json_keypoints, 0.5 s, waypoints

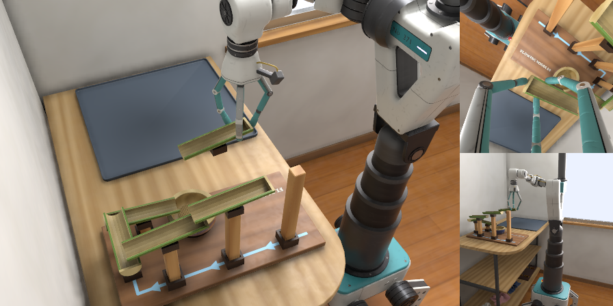R 404 -99 1031, 1 0 -100, 100 3 1, 45, tips 0 -29 199, 26 14 200, -25 15 200. Base. Camera 731 590 1726, -28 -64 -71, -92 40 0
{"arm": {"points": [403.0, -99.2, 1151.3, 370.9, -100.4, 1031.1, 436.3, -98.2, 1031.5], "thumb": [0.0, -28.7, 198.8], "index": [25.5, 14.4, 199.6], "middle": [-25.4, 14.7, 199.6]}, "base": [0.0, 0.0, 0.000]}

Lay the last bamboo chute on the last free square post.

{"arm": {"points": [319.5, 49.9, 1235.9, 295.6, 49.7, 1115.7, 345.9, 48.9, 1116.2], "thumb": [0.0, -27.4, 198.7], "index": [16.6, 12.9, 197.6], "middle": [-16.7, 12.1, 197.6]}, "base": [0.2, 0.0, 0.000]}
